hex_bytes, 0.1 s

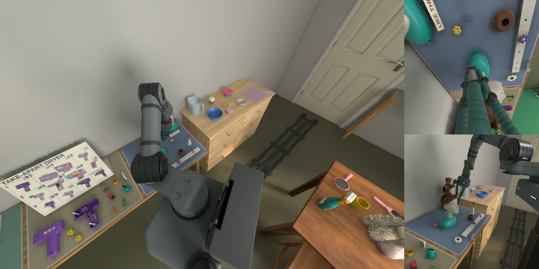R -288 820 605, -24 97 3, 90 24 -36, 17. Base. Camera 978, 0 79 61, 100 0 0

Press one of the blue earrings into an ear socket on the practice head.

7B07DA816800800800FF9800800800
